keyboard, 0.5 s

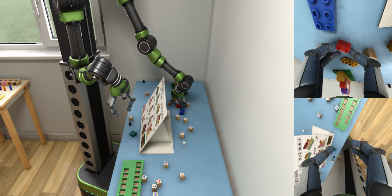R -132 605 878, 1 100 0, -90 1 -43, 43, tips 0 -31 145, 12 30 147, -12 30 147. L 195 933 1406, 16 95 27, -96 8 27, 20, tips 0 20 144, 12 -22 147, -12 -13 144. Base. Camera 1693, -2 53 85, 100 3 0

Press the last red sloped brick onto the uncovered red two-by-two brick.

L> r17 s1 x16 index 0 3 -1
